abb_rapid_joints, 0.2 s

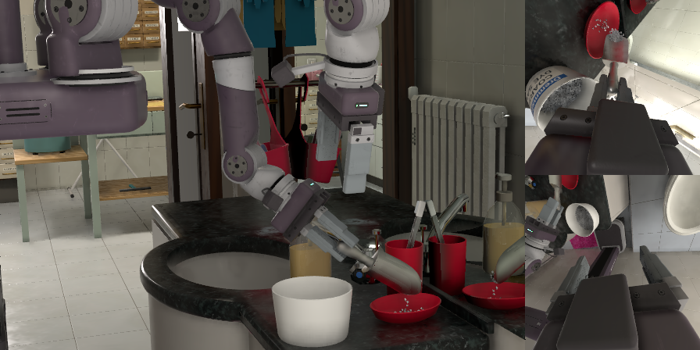R joints 40 34 15 102 19 41 -56, 361 -383 1183, 0 28 -96, 0 -96 -28, 94. L joints -42 63 42 70 4 -47 88, 460 -148 1005, 63 -48 -62, 47 -39 79, 21. Torso joints 990. Camera -69 -1475 1377, 28 95 -17, 96 -29 -3
T_ROB_R: MoveAbsJ [40.3,34.4,15.4,101.7,18.8,40.8,-55.9], vmax, fine, tool0;
T_ROB_R: g_MoveTo 94.0;
T_ROB_L: MoveAbsJ [-41.5,63.2,41.8,70.0,4.4,-47.0,88.1], vmax, fine, tool0;
T_ROB_L: g_MoveTo 21.4;
Set_torso [989.8];

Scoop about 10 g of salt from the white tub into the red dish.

T_ROB_L: MoveAbsJ [-40.7,64.0,42.7,68.9,2.5,-50.4,98.1], vmax, fine, tool0;
T_ROB_L: g_MoveTo 0.3;
